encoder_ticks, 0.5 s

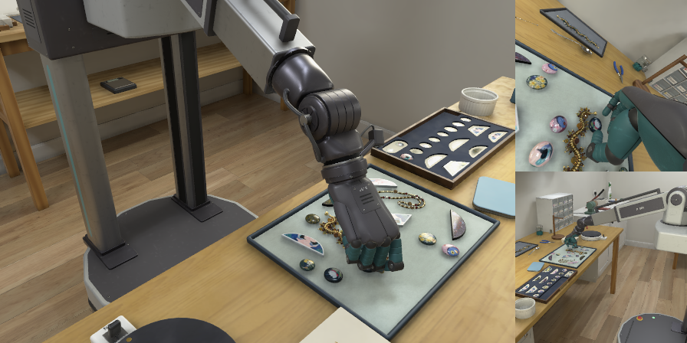R joints 9 69 156 -4 -35 8, 740 -103 767, -4 1 -100, 97 -24 -4, 14, tips 17 24 104, 17 71 106, 7 36 86, -9 32 79, -18 32 70. Torso joints 697. Base. Camera 989 -554 1234, -63 57 -53, 67 74 0
2152,2836,156,1998,1651,2136,14,17,24,104,17,71,106,7,36,86,-9,32,79,-18,32,70,697,0,0,2048

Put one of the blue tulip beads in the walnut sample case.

2149,2830,157,1991,1658,2142,14,16,24,104,17,71,106,7,36,86,-9,31,78,-18,33,71,697,0,0,2048
